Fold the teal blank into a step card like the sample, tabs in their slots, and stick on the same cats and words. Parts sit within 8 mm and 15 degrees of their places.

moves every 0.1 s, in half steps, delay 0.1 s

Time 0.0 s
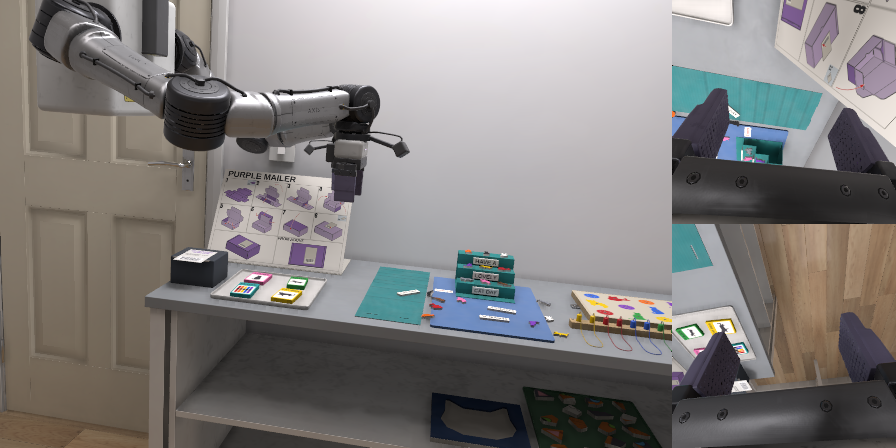C511 R510549546500600500483500401094e445511498 L508563682500600500517500599094e439530723

hold
E491501
E467505
E434511
E400516
E375520
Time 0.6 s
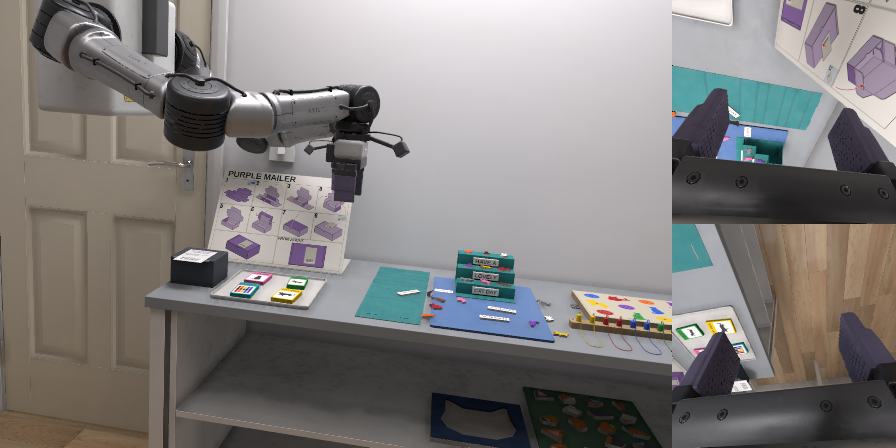C511 R510549546500600500483500401094e445511498 L508563682500600500517500599094e439530723

E363521
E368521
E387518
E420513
hold
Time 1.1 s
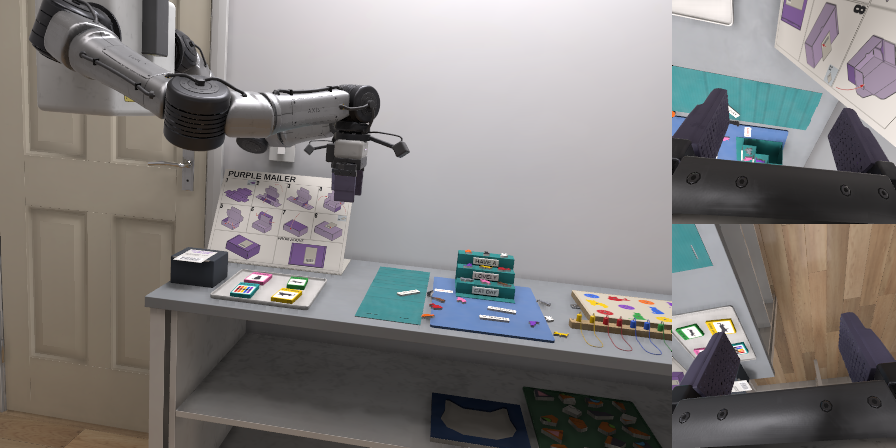C511 R510549546500600500483500401094e445511498 L508563682500600500517500599094e439530723

hold
hold
hold
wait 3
B501500499
B502500495
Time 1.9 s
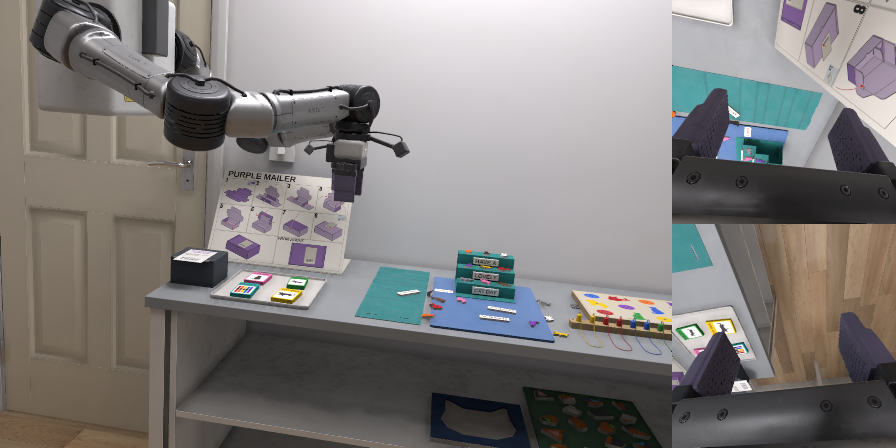C511 R510549546500600500483500401094e445511497 L508563682500600500517500599094e439530723

B505500488
B508500480
B512500473
B515501467
B518501460
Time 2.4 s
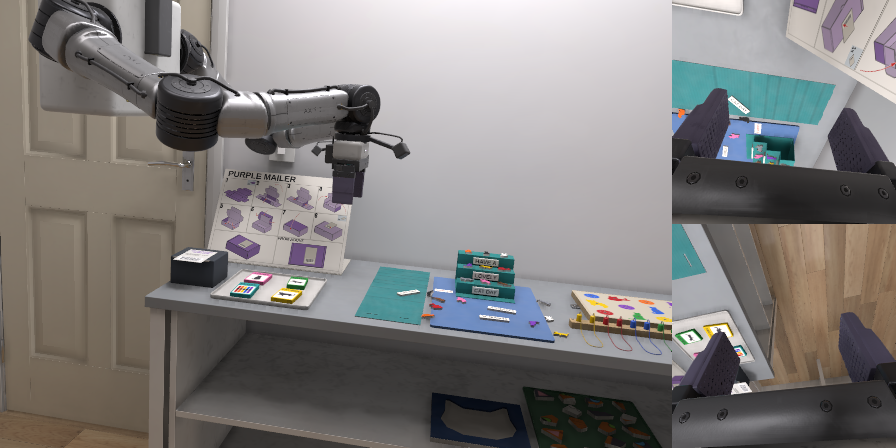C511 R510549538500600500478500402094e442511493 L515563674500600500522500598094e449530719

B522501454
B525503448
B528505443
B531506438
B534508433
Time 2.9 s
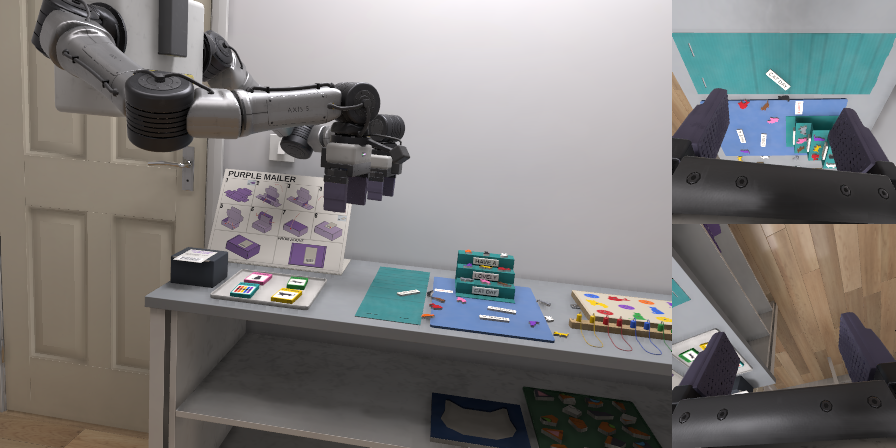C511 R508549514500600500461500408094e434511481 L537563646500600500539500592094e480530702

B537510428
B540513425
B541517422
B542520419
B543523416
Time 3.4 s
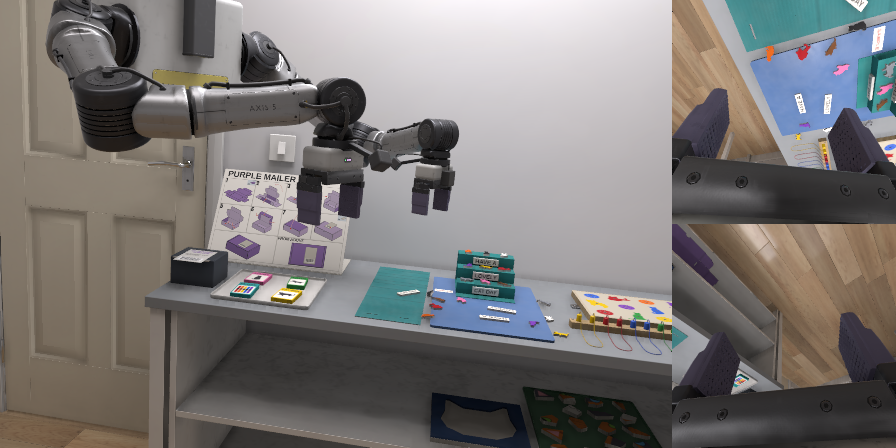C511 R501549481500600500438500421094e420511469 L564563601500600500562500579094e523530670

B543527415
B541530414
B540532414
B538535413
B535538414
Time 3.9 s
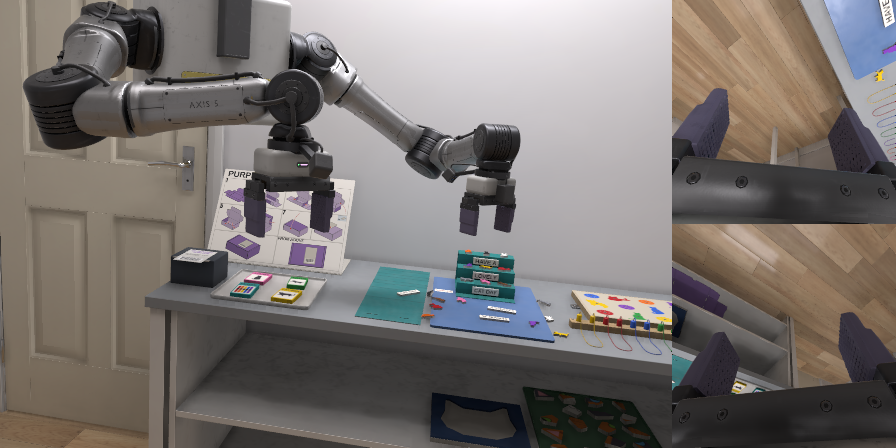C511 R486549453500600500417500444094e406511467 L583563548500600500583500556094e566530626

B531538416
B528539417
B525539420
B521538423
B517536426
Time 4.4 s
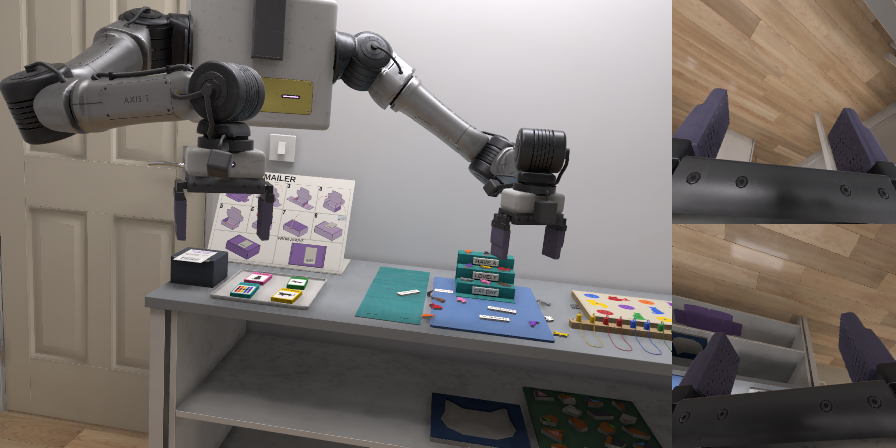C511 R466549439500600500404500473094e394511477 L587563499500600500596500527094e595530580

B514534430
B512532434
B509530440
B506527445
B504523450
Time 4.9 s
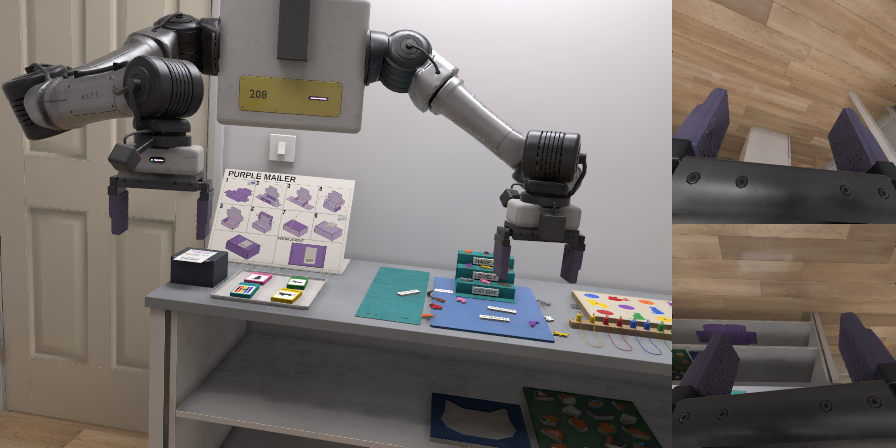C511 R445549439500600500400500500094e386511497 L579563464500600500600500500094e608530537

B503520456
B502517462
B501514469
B501511476
B501508483
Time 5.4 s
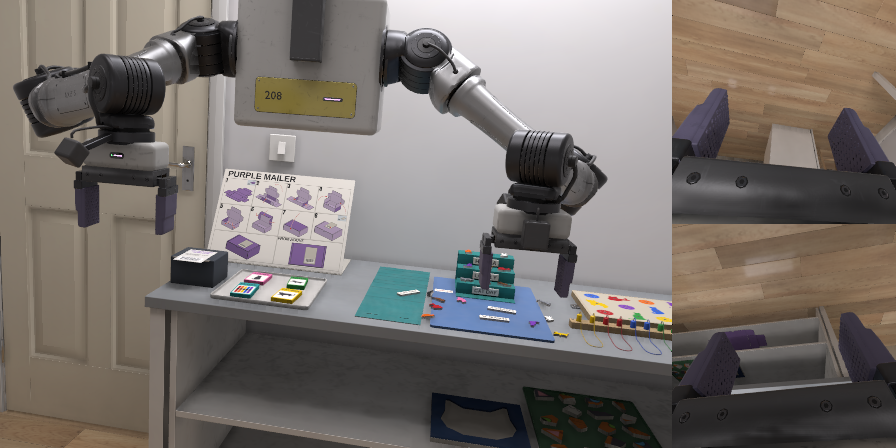C511 R435549444500600500401500513094e383511507 L570563451500600500599500487094e609530521

B500504490
B499502496
B500502495
B501504490
B500508482
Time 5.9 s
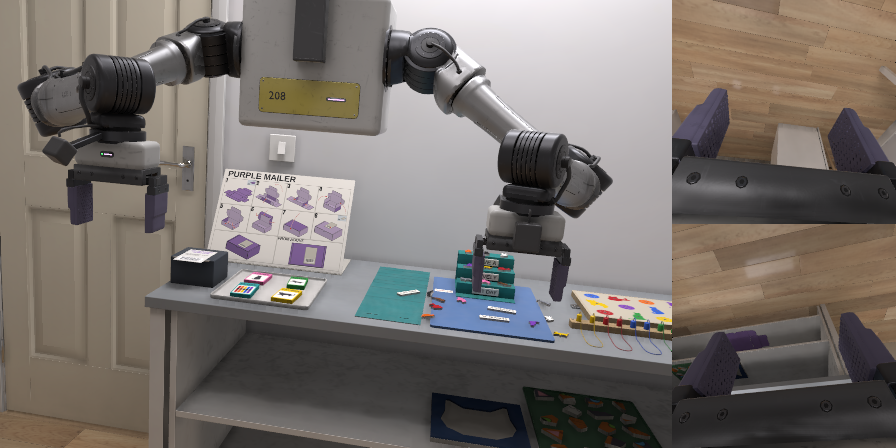C511 R432549446500600500401500517094e383511511 L567563448500600500599500483094e609530516

B499512475
B499515467
B499518461
B499521455
B498525449
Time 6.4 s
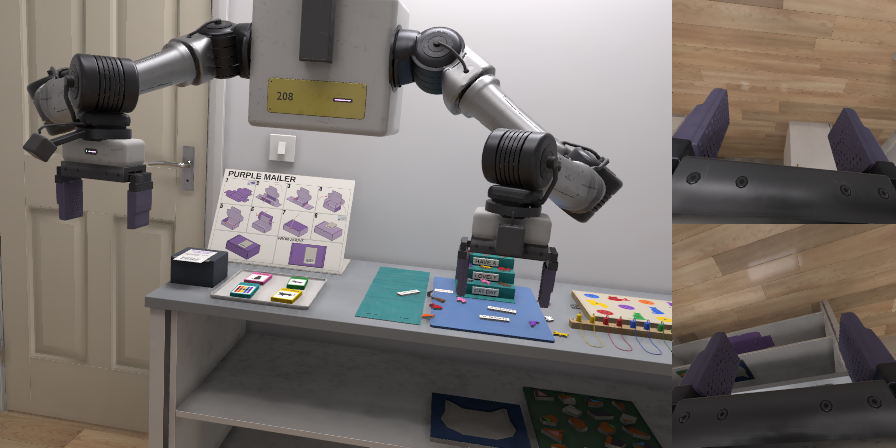C511 R423549452500600500404500528094e383511525 L558563438500600500596500472094e607530500

B496528443
B494531438
B492534433
B490537430
B487540426
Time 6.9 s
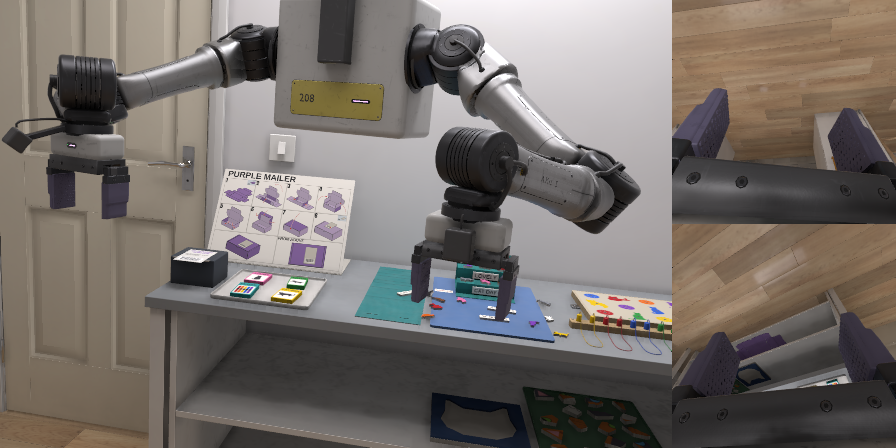C511 R412549470500600500413500549094e389511550 L540563426500600500587500451094e602530474

B484542422
B481543419
B477543417
B473543415
B470542414
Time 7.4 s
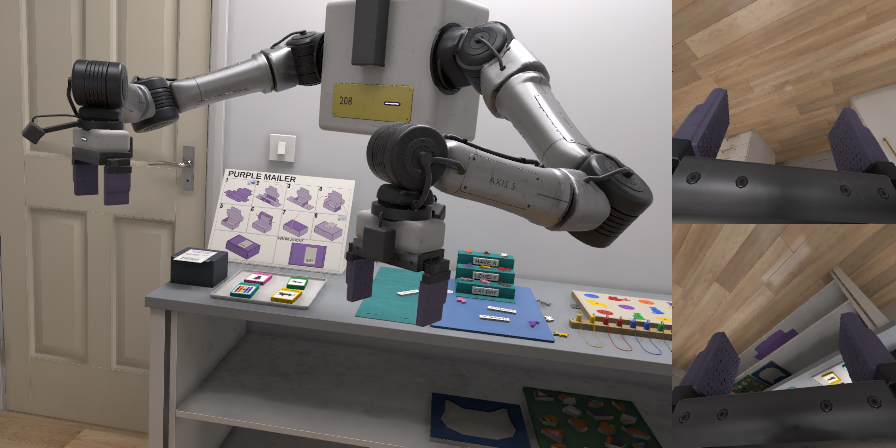C511 R408549496500600500429500570094e406511578 L520563420500600500571500430094e594530453

B468541413
B466538414
B463535414
B461532415
B461529417
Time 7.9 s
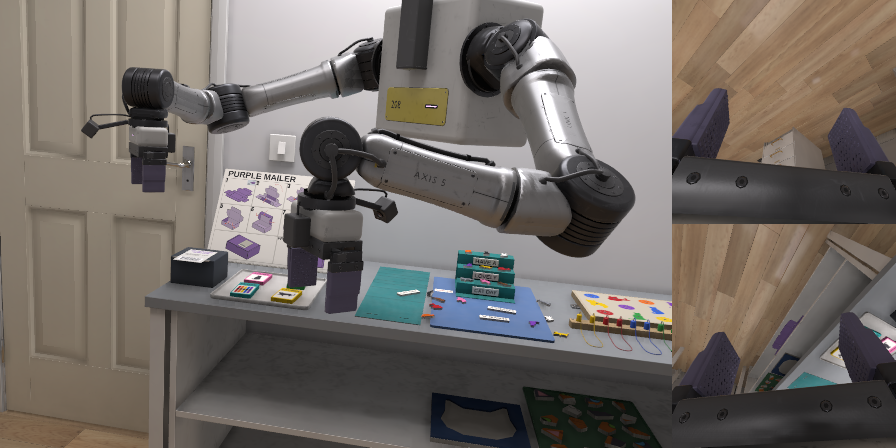C511 R416549536500600500455500589094e439511614 L499563429500600500545500411094e579530437

B461526420
B462522423
B463518426
B465514430
B468512434
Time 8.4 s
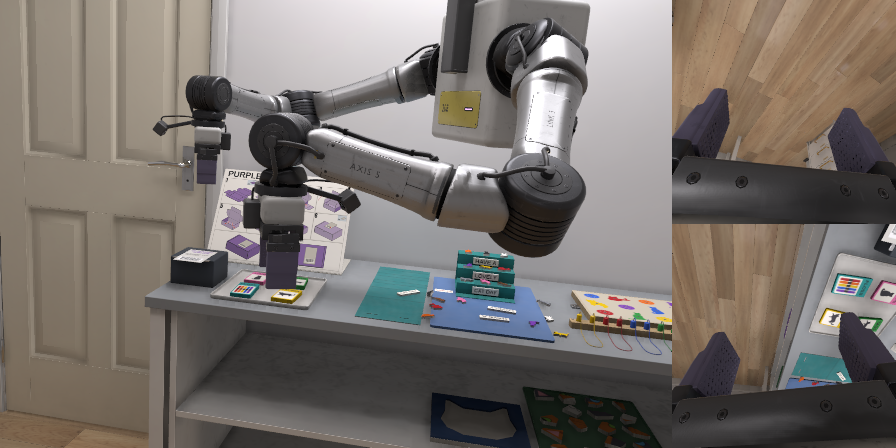C511 R436549576500600500482500598094e481511644 L484563449500600500518500402094e563530434

B471509439
B473506445
B476505451
B480504457
B483502463
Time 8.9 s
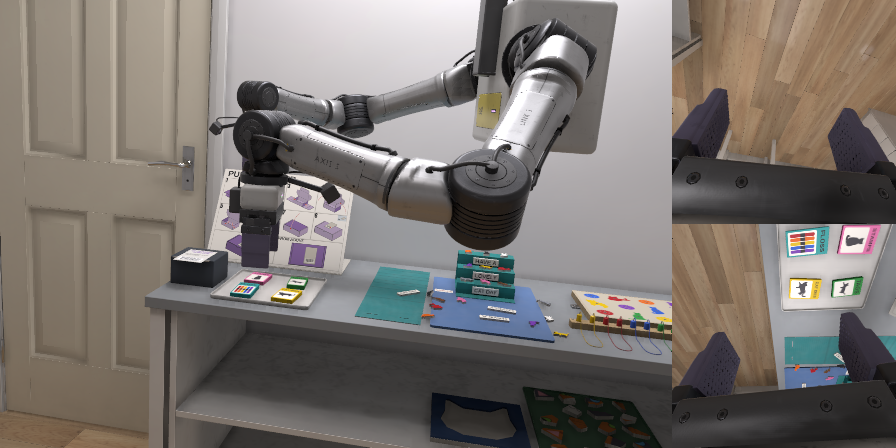C511 R458549607500600500504500600094e516511663 L477563472500600500496500400094e550530440

B486501469
B490501476
B493500484
B496500491
hold
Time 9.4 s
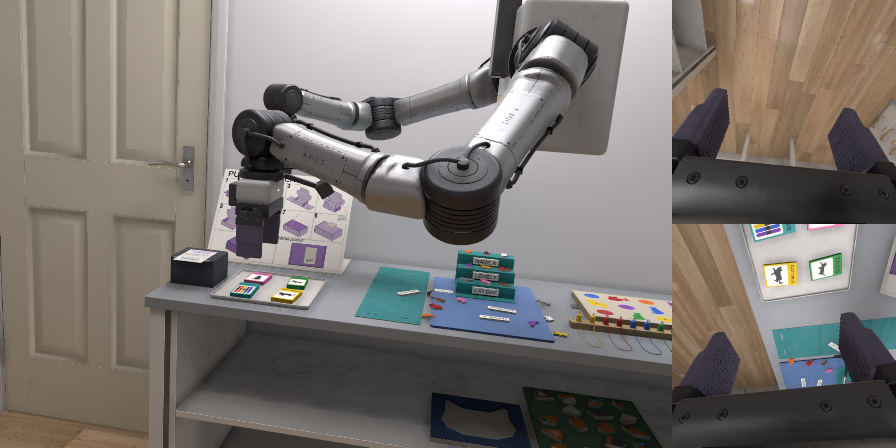C511 R469549620500600500515500599094e533511670 L474563485500600500485500401094e544530445

hold
hold
hold
hold
hold
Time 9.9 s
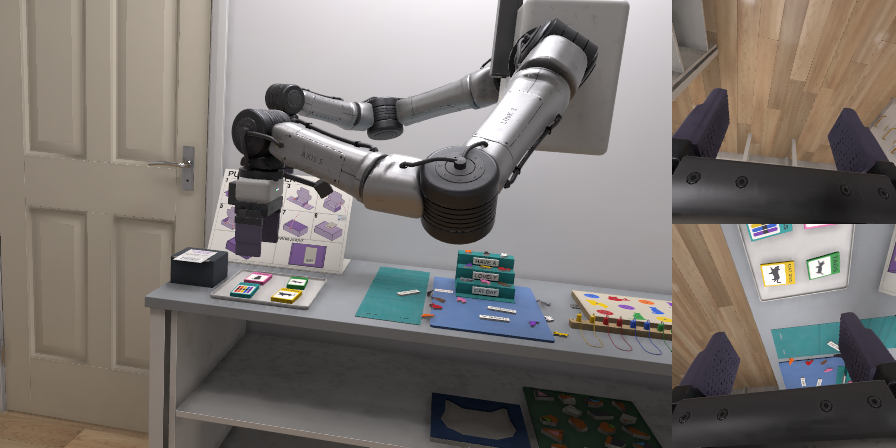C511 R470549621500600500515500599094e534511671 L474563485500600500485500401094e544530445

hold
R504502507500512500500 L513502527504500500500
R509506516500524500500 L525504559511500499500
R512510526500536500500 L537508589517500498500e499516514
R513512527500542500500 L543508604519500497500e495516516
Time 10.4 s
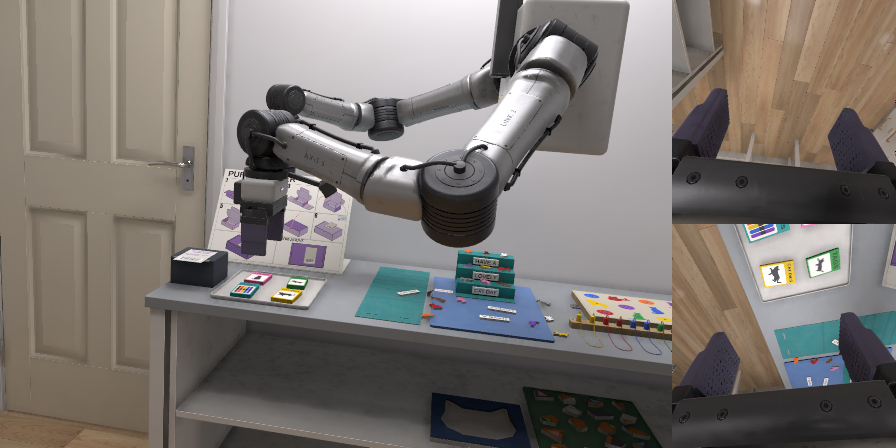C511 R471550622500600500524500597094e535512672 L476563491500600504485504401094e544532446

R513512527500546500500 L546506609519500497500e496526527
R515512531500546500500 L548508613519500497500
R515512531500546500500 L550508612519500497500
R515514531500546500500 L549508610517502498500
R514512529500546500500 L549508610516502496500
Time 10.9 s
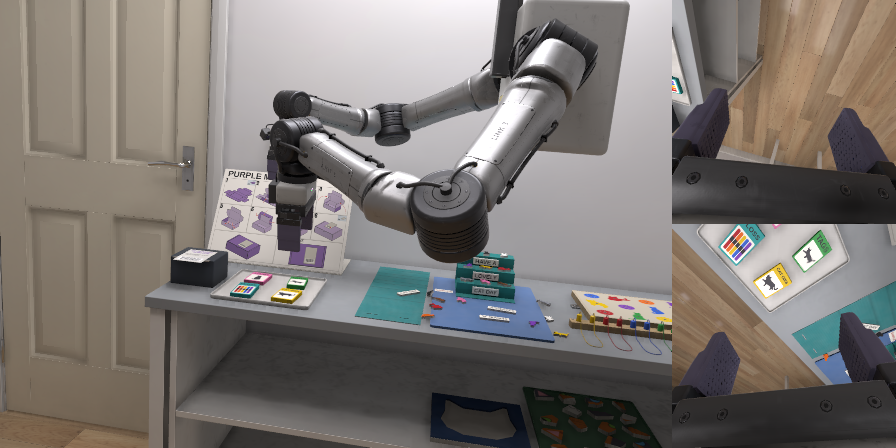C511 R474553630500600500561500580094e541516677 L489565520503598520485520403094e543540454

R515512531500546500500 L545508612516500496500
R514510529500546500500 L547506611515500499500
R514512529500546500500 L547506611515500499500
R514512529500546500500 L549508610512502498500
R514512529500546500500e521506518 L547508611512502498500
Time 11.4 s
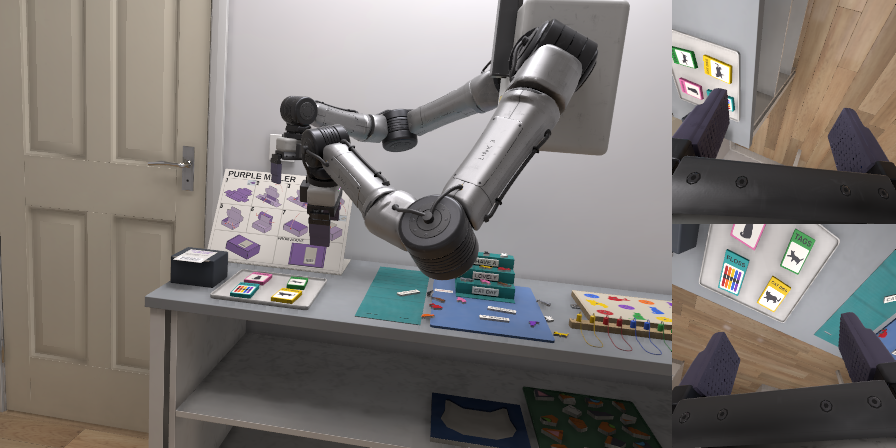C511 R478556639500600500590500543094e548520682 L502567552505594535485535407094e543553475

R512510526500538500500 L547506611511502499500
R510508518500530500500 L548508608511500499500
R505504509500516500500 L550512607510500497500
R502502504500506500500 L553520601508502498500
L556534595507502501500
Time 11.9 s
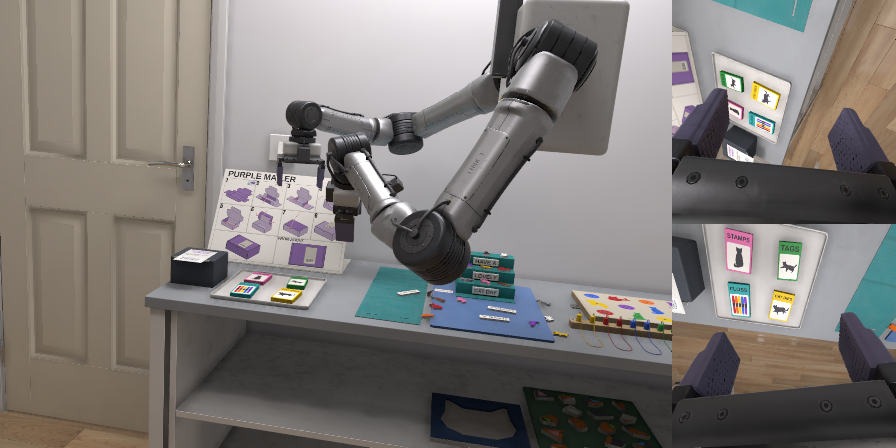C511 R481558643500600500598500518094e551521685 L514570578507590542485543411094e545559492

L560550586507502501500
L565564574506502499500
L567572564506500499500
L566578558504500500500
L567578557504502498500
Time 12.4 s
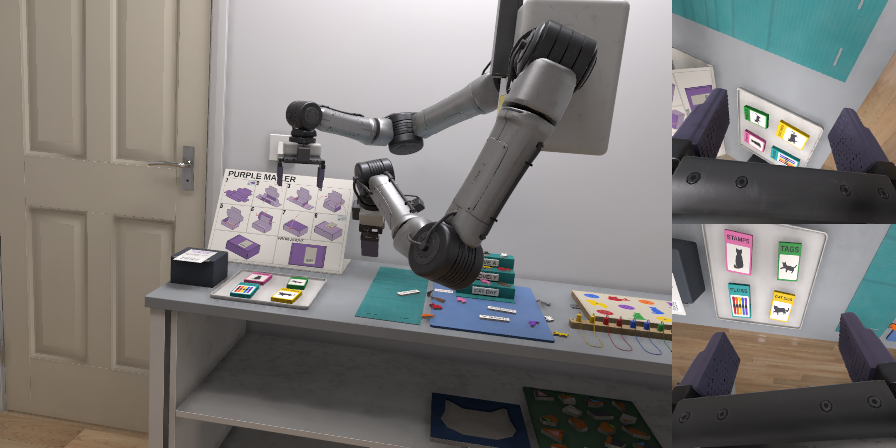C511 R481558644500600500598500517094e551521685 L530584600509588547484548414094e555566506

L566578558
L562576555503502501500
L547570540
L530560522
L512536509
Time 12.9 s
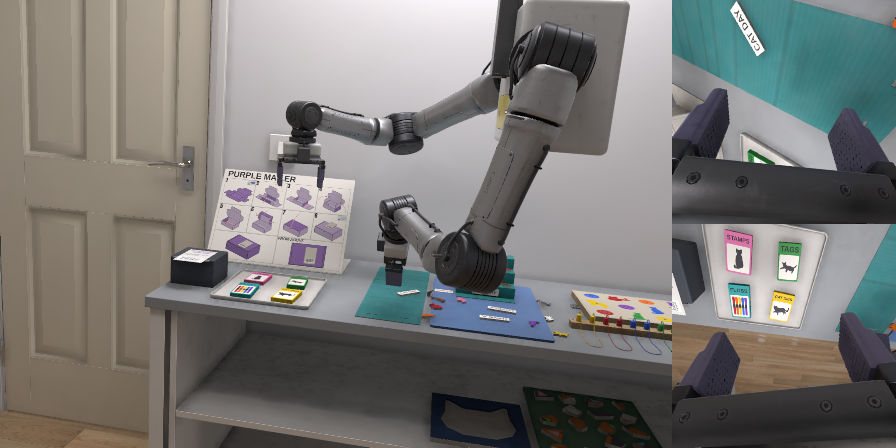C511 R481558644500600500598500517094e551521685 L547605615510587549483550415094e569570515

hold
hold
hold
hold
hold
L494516501
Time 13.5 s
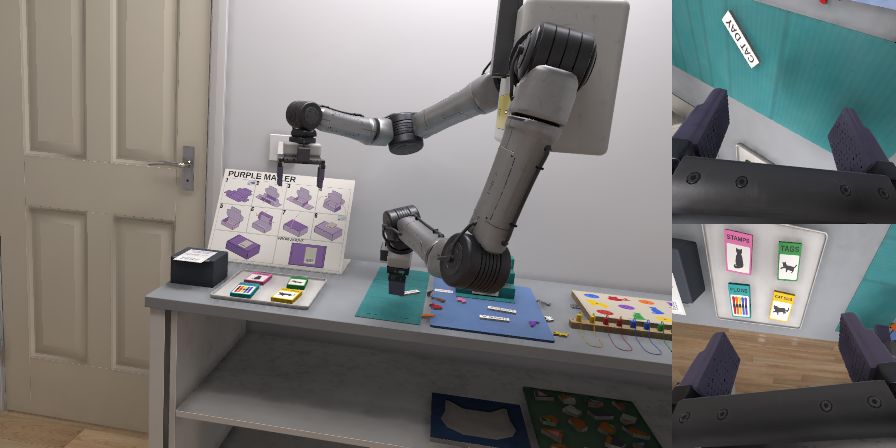C511 R481558644500600500598500517094e551521685 L548608616509587549483550415094e569570515

L488534500
L487542500499500498500
L487542500
L491534500
L496524497
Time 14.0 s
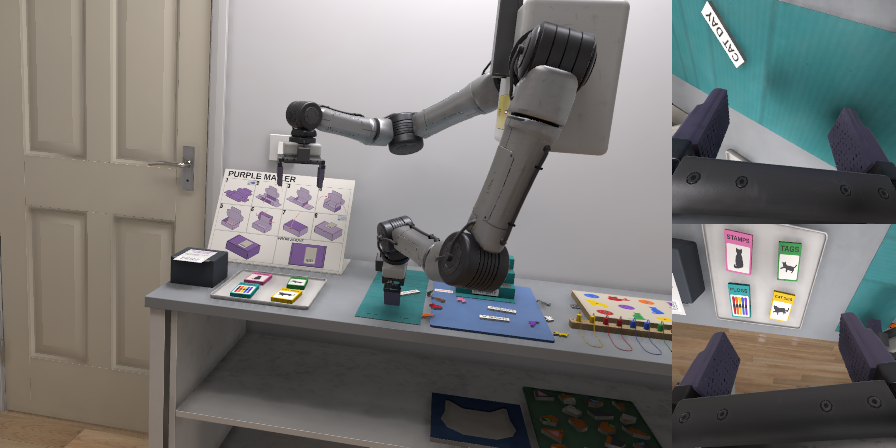C511 R481558644500600500598500517094e551521685 L546616616510587549483550415094e569570517

L496512484
L492504468
L487506448
L483506436
L480506431
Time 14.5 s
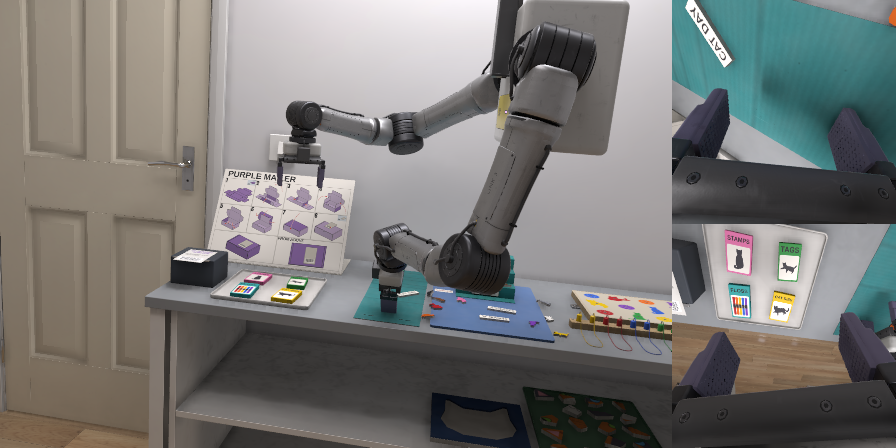C511 R481558644500600500598500517094e551521685 L544619611510587549483550415093e568570512

L481506433e492496439
L486506441
L488504454
L494504472
hold
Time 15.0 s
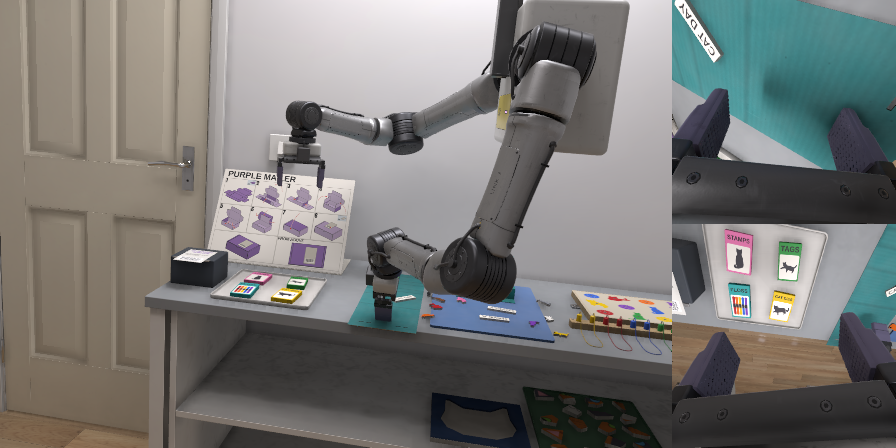C511 R481558644500600500598500517094e551521685 L539619596510587549483550415093e567570499

hold
L501504497
hold
L500504491
L500504487
L498504483
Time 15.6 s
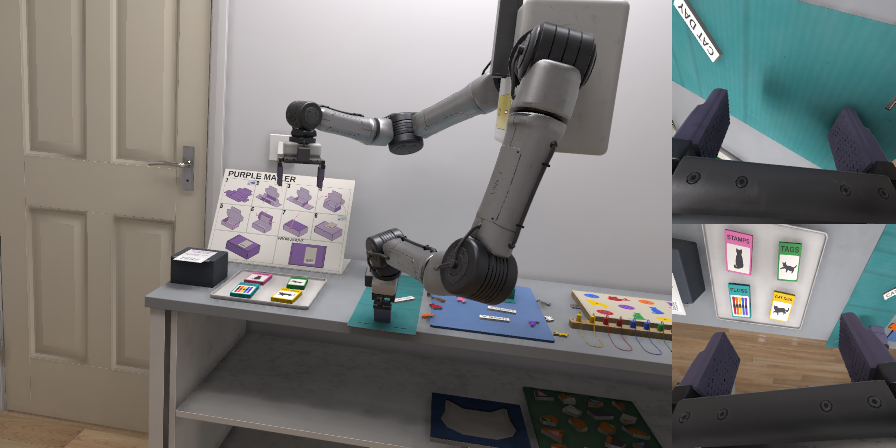C511 R481558644500600500598500517094e551521685 L539619594510587549483550415093e567569497

L499506485
L500506488
hold
L502504495
hold
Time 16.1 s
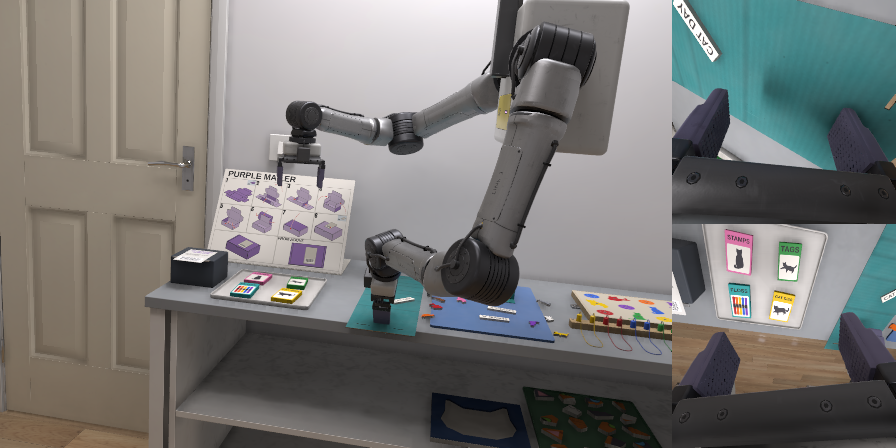C511 R480558644500600500598500517094e551521685 L538619593510587549483550415093e567569496

hold
L503494496
L503480496
L502476499e480492488
L499486503e452482483
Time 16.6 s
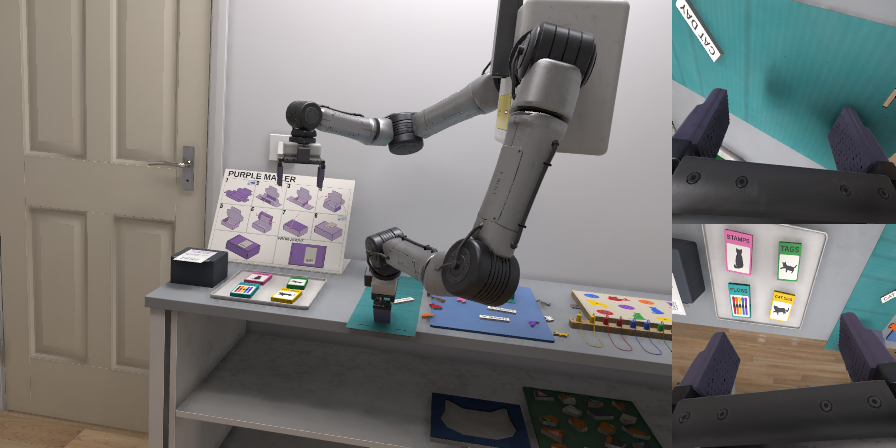C511 R481559643500600500598500517094e551521685 L539617592510587549483550415094e567569495

Le437474480
Le433470482
Le432468485
Le434468488
Le437466493
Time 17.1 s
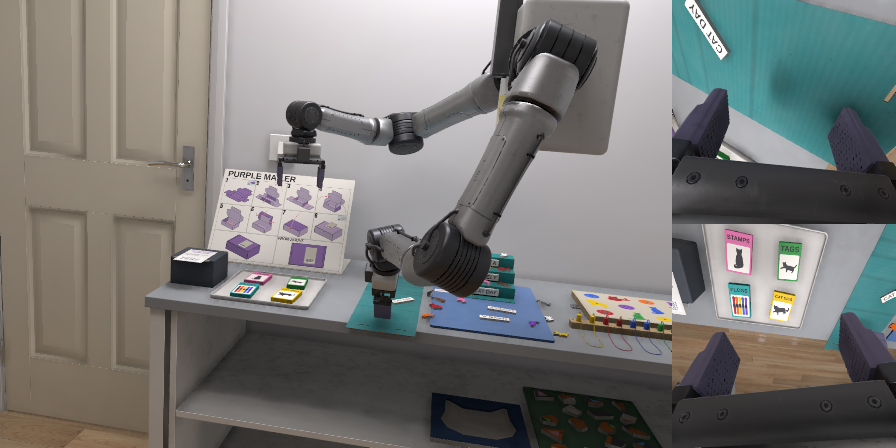C511 R481558644500600500598500517094e551521685 L539616592510587549483550415094e552563491

L498492501500500500460e443466497
L494470506499498498460e458474502
L486456521493490492460e472486520
L474468553481468481460e483500569
L477486579467450473460
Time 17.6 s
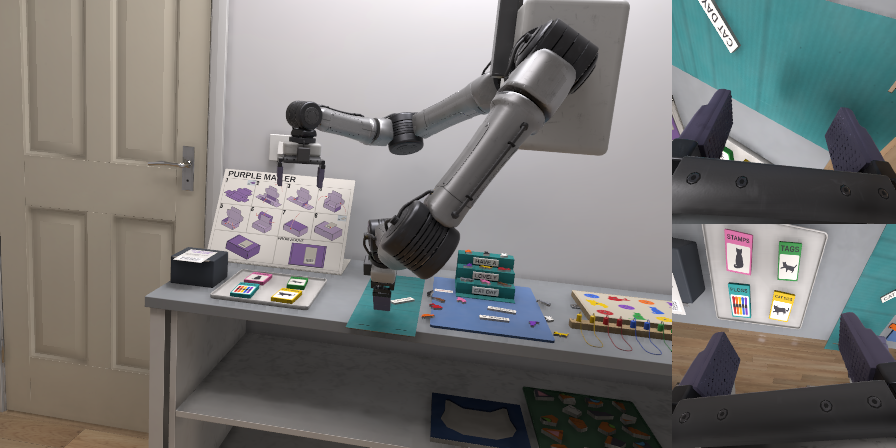C511 R481558643500600500598500517094e551521685 L537611594510588547487548413084e539556492

L515496585457440476460
L553504576451438486467
L571512571449438498500
L562520564452444508500
L538532548467460511500e541494601
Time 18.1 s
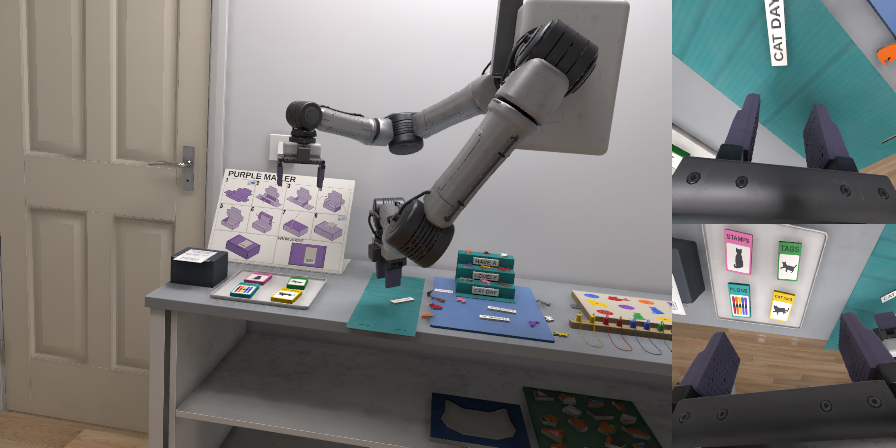C511 R481559643500600500598500517094e551521685 L543610614508598516541512409039e545559525

L515538528481478508500
L500526509491490505500
hold
hold
hold
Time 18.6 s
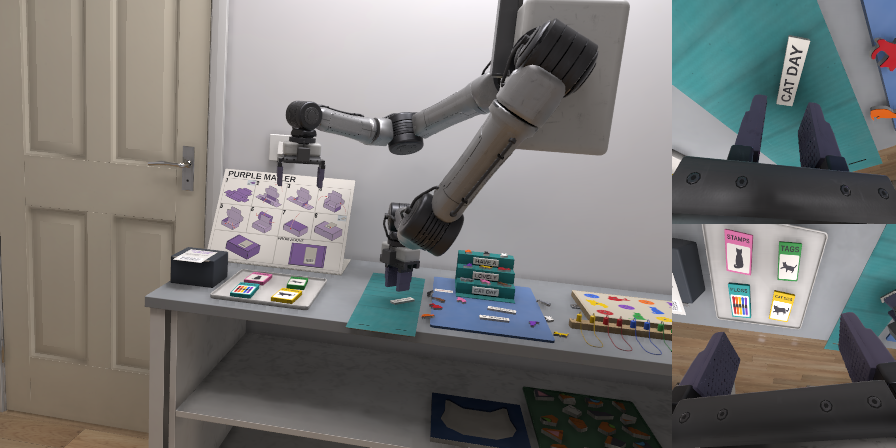C511 R481558644500600500598500517094e551521685 L548616621500600499558499419033e552558540

hold
L502514499502500499497
L504528498502500499496
L505536497
L504532500501500502497e499498503
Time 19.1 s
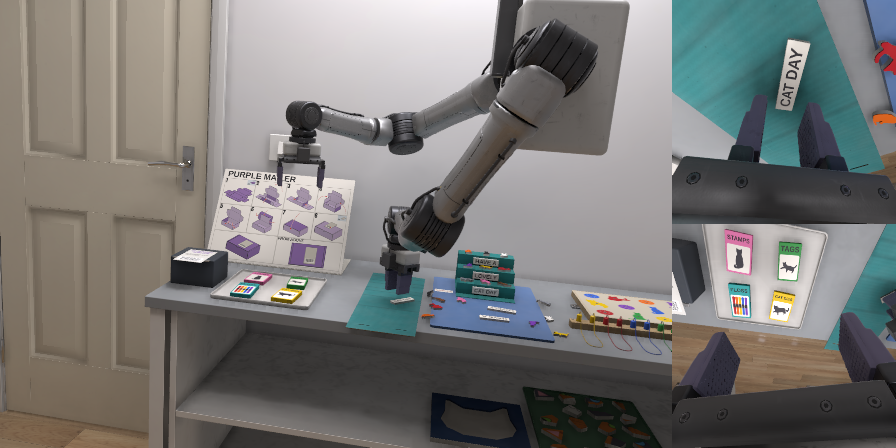C511 R481558644500600500598500517094e551521685 L548619621501600500558500419029e553559540

L502526499e490494503
L499518498500500500497e490494503
Le495496503
L500502500500500500497
hold
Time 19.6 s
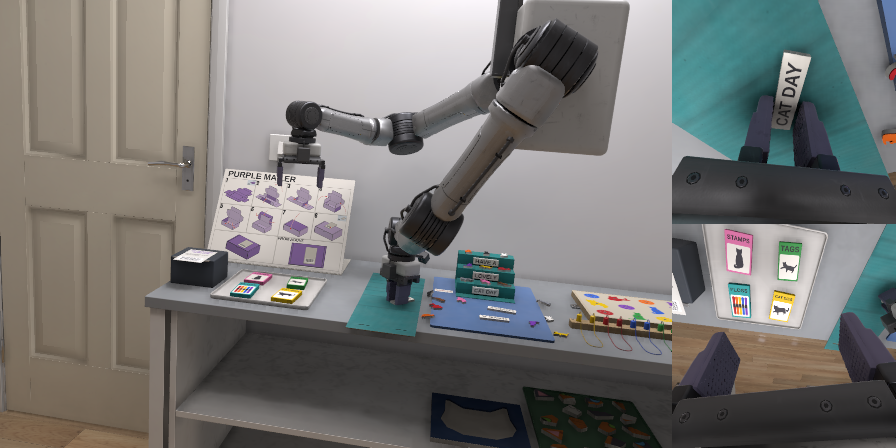C511 R481558644500600500598500517094e551521685 L549625620500600500558500419023e552558541

L500500500500500500497
hold
hold
hold
L508482493500504500500
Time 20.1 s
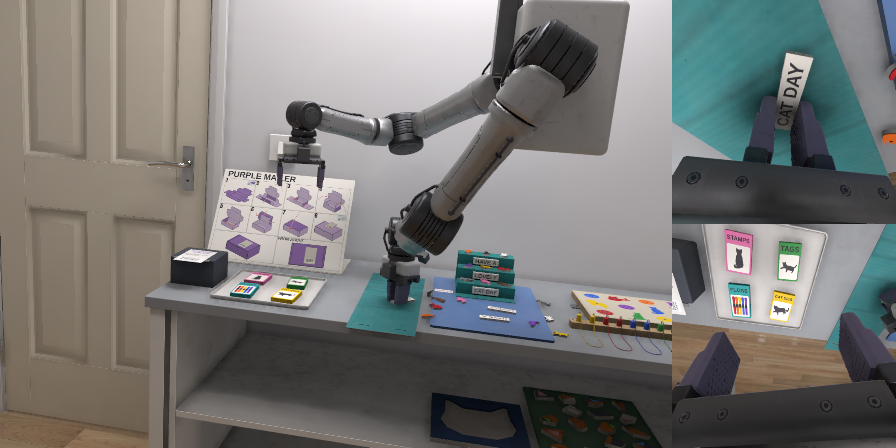C511 R481558644500600500598500517094e551521685 L549625620500600500558500419018e552558541

L515466482500512500500
L532468462500526500500
L548480446500538500500
L560492435500546500500e484510441
L562498434499546498500e483506443
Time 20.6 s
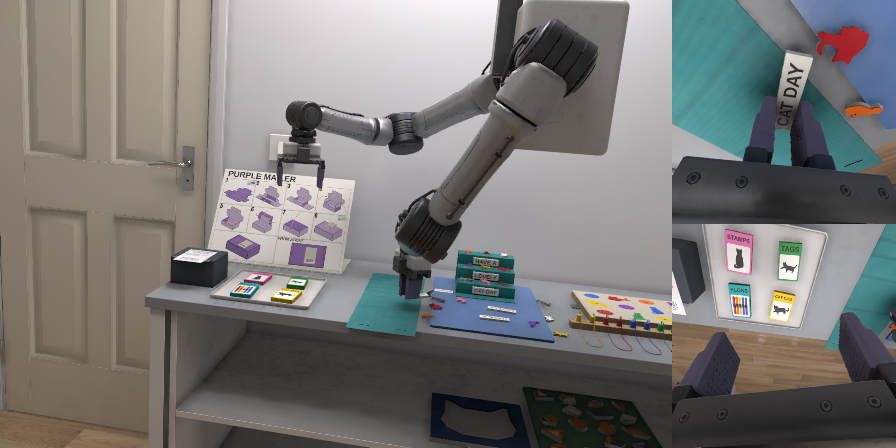C511 R481558644500600500598500517094e551521685 L557619612500600501540501408018e549560533

L558500434499546498500
L559500436500546500500
L560502435500548500500
L559504436500546500500
L546512450500536500500e494498472
